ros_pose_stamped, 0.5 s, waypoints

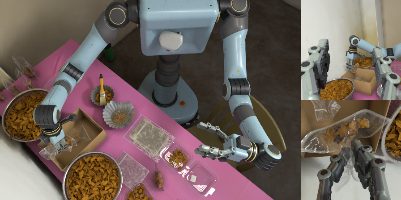R 534 -518 145, 26 -13 -96, 68 73 8, 3. L 599 6 422, -25 -92 29, -96 20 -20, 66. Camera 786 -151 1081, -43 2 -90, 6 100 0
right_pose: {position: {x: 0.5338, y: -0.5176, z: 0.1451}, orientation: {x: 0.368, y: 0.918, z: -0.014, w: 0.147}}
right_gripper: {position: 0.0026}
left_pose: {position: {x: 0.5990, y: 0.0061, z: 0.4218}, orientation: {x: 0.311, y: -0.509, z: 0.550, w: 0.585}}
left_gripper: {position: 0.0664}

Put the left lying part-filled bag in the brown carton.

right_pose: {position: {x: 0.5243, y: -0.5174, z: 0.1211}, orientation: {x: 0.371, y: 0.920, z: -0.022, w: 0.126}}
right_gripper: {position: 0.0053}
left_pose: {position: {x: 0.5990, y: 0.0062, z: 0.4219}, orientation: {x: 0.311, y: -0.509, z: 0.550, w: 0.585}}
